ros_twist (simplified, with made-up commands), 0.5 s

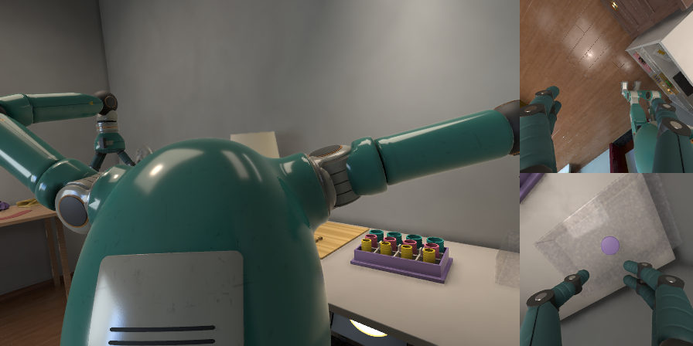R 252 -784 129, 2 -2 -100, 34 -94 2, 48, tips 0 -33 146, 12 32 147, -12 32 147. L 376 379 299, 0 0 -100, 0 -100 0, 126, tips 0 75 145, 12 -74 147, -12 -74 147. Base. Camera -512 -145 404, 99 8 -12, 8 -99 -7

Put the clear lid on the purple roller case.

right_twist: {linear: {x: 0.064, y: 0.012, z: -0.008}, angular: {x: -0.02, y: 0.02, z: 0.33}}
right_gripper: {position: 0.036}
right_thumb: {thumb_x: 0.000, thumb_y: 0.013, thumb_z: -0.002}
right_index: {index_x: 0.000, index_y: -0.013, index_z: -0.002}
right_middle: {middle_x: 0.000, middle_y: -0.010, middle_z: 0.000}
left_twist: {linear: {x: 0.000, y: 0.000, z: 0.000}, angular: {x: 0.00, y: 0.00, z: 0.00}}
left_gripper: {position: 0.126}
left_thumb: {thumb_x: 0.000, thumb_y: 0.000, thumb_z: 0.000}
left_index: {index_x: 0.000, index_y: 0.000, index_z: 0.000}
left_middle: {middle_x: 0.000, middle_y: 0.000, middle_z: 0.000}
cmd_vel: {linear: {x: 0.000, y: 0.000}, angular: {z: 0.000}}
